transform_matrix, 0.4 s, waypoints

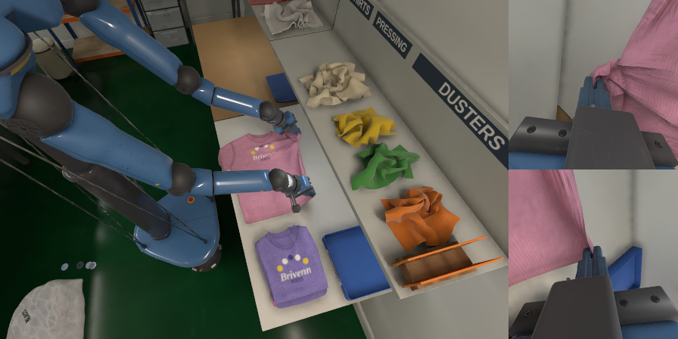R 698 -246 107, 67 0 -75, 74 1 67, 3. L 734 66 112, 67 1 -74, -74 -9 -67, 4. Base. Camera 414 -619 1002, 8 51 -86, 98 -21 -3
right matrix: -0.005 0.745 0.667 0.698 1.000 0.006 0.001 -0.246 -0.003 0.667 -0.745 0.107; gripper: 0.003
left matrix: 0.070 -0.741 0.667 0.734 -0.996 -0.089 0.006 0.066 0.055 -0.665 -0.745 0.112; gripper: 0.004
base: 0.000 0.000 0.000

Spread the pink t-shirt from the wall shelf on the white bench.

right matrix: -0.005 0.743 0.669 0.697 1.000 0.006 0.001 -0.246 -0.003 0.669 -0.743 0.109; gripper: 0.000
left matrix: 0.070 -0.740 0.669 0.732 -0.996 -0.088 0.006 0.066 0.055 -0.667 -0.743 0.114; gripper: 0.000
base: 0.029 -0.008 0.000
